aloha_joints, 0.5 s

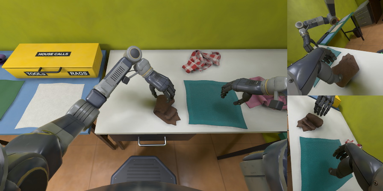R joints 89 48 -63 93 77 -92 -54, 403 -397 888, 0 0 -100, 70 71 0, 40, tips 15 19 125, 21 75 125, 4 74 125, -13 75 122, -28 77 109. L joints -1 47 -39 61 83 -94 -82, 422 -89 867, -17 -26 -95, 53 79 -31, 53, tips 15 -13 124, 21 -80 125, 4 -81 125, -13 -81 122, -28 -83 109. Torso joints 557. Base. Head 0 58. Camera 102 -2 1404, 53 0 -85, 0 -100 0
[-0.009, 0.827, -0.685, 1.060, 1.453, -1.649, -1.428, 0.55, 0.015, -0.013, 0.124, 0.021, -0.080, 0.125, 0.004, -0.081, 0.125, -0.013, -0.081, 0.122, -0.028, -0.083, 0.109, 1.554, 0.840, -1.096, 1.631, 1.347, -1.602, -0.939, 0.42, 0.015, 0.019, 0.125, 0.021, 0.075, 0.125, 0.004, 0.074, 0.125, -0.013, 0.075, 0.122, -0.028, 0.077, 0.109, 0.557, 0.000, 0.000, 0.000, -0.001, 1.012]

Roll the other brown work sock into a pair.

[0.062, 0.737, -0.695, 1.125, 1.444, -1.576, -1.409, 0.36, 0.015, -0.027, 0.123, 0.021, -0.071, 0.125, 0.004, -0.074, 0.125, -0.013, -0.077, 0.122, -0.028, -0.079, 0.109, 1.555, 0.838, -1.098, 1.630, 1.346, -1.601, -0.940, 0.42, 0.015, 0.019, 0.125, 0.021, 0.075, 0.125, 0.004, 0.075, 0.125, -0.013, 0.075, 0.122, -0.028, 0.077, 0.109, 0.558, 0.000, 0.000, 0.000, 0.001, 1.012]
